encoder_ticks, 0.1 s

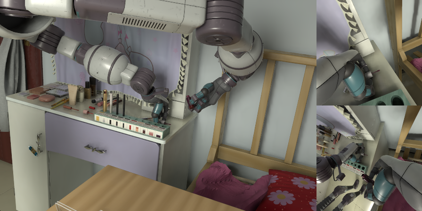R joints 107 56 -113 67 134 -80 6, 649 -407 147, -79 45 -42, 58 30 -76, 6, tips 24 38 133, 27 75 136, 9 56 80. L joints 88 3 -99 76 30 -70 101, 733 -241 -1, 1 -13 -99, -99 -15 1, 13, tips 24 -34 133, 26 -82 135, 9 -54 93. Torso joints 486. Base. Camera -440 -879 551, 82 46 -33, 51 -86 8
3270,2684,766,2807,3576,1135,2117,6,24,38,133,27,75,136,9,56,80,3054,2078,918,2915,2389,1247,3199,13,24,-34,133,26,-82,135,9,-54,93,486,0,0,2048

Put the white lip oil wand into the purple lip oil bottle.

3270,2684,766,2807,3576,1134,2117,0,26,42,132,28,70,134,9,55,79,3054,2078,918,2915,2389,1247,3199,7,24,-39,133,26,-77,135,9,-54,93,486,0,0,2048
